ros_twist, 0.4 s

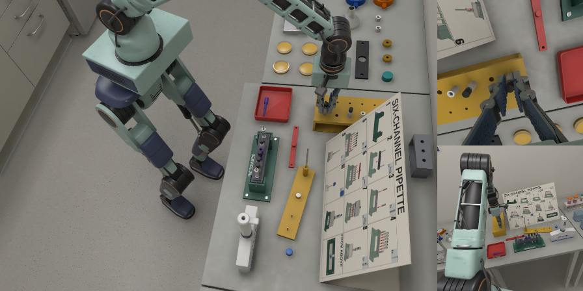R 570 161 100, 0 1 -100, -93 -38 0, 12. Base. Camera 808 -535 1079, -38 37 -85, 83 55 -13

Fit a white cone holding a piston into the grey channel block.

twist: {linear: {x: -0.011, y: -0.019, z: 0.144}, angular: {x: 0.00, y: 0.00, z: 0.00}}
gripper: {position: 0.009}
cmd_vel: {linear: {x: 0.000, y: 0.000}, angular: {z: 0.000}}
